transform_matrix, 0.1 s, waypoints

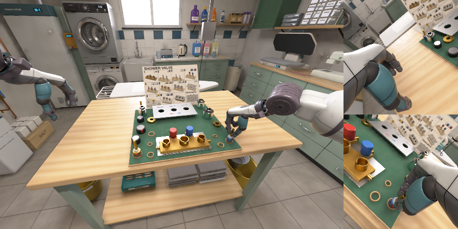R 650 -382 77, 1 1 -100, 96 27 1, 0, tips 21 43 153, 24 72 155, 9 55 93. L 722 318 236, 1 0 -100, -98 18 -1, 75, tips 21 -11 154, 30 -105 155, 6 -106 154. Base. Head -10 33. Camera 239 -15 480, 83 -14 -55, -17 -99 0
right matrix: -0.267 0.964 0.005 0.650 0.964 0.267 0.010 -0.382 0.009 0.008 -1.000 0.077; gripper: 0.000; thumb: 0.021 0.043 0.153; index: 0.024 0.072 0.155; middle: 0.009 0.055 0.093
left matrix: -0.177 -0.984 0.006 0.722 -0.984 0.177 -0.005 0.318 0.004 -0.006 -1.000 0.236; gripper: 0.075; thumb: 0.021 -0.011 0.154; index: 0.030 -0.105 0.155; middle: 0.006 -0.106 0.154
base: 0.000 0.000 0.000
head: -0.173 0.577

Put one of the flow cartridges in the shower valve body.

right matrix: -0.270 0.963 0.006 0.650 0.963 0.270 0.001 -0.382 -0.001 0.006 -1.000 0.077; thumb: 0.023 0.057 0.148; index: 0.027 0.056 0.149; middle: 0.009 0.054 0.089
left matrix: -0.164 -0.986 0.006 0.722 -0.986 0.164 -0.006 0.318 0.005 -0.006 -1.000 0.237; gripper: 0.074; thumb: 0.022 -0.010 0.154; index: 0.030 -0.106 0.155
head: -0.173 0.579
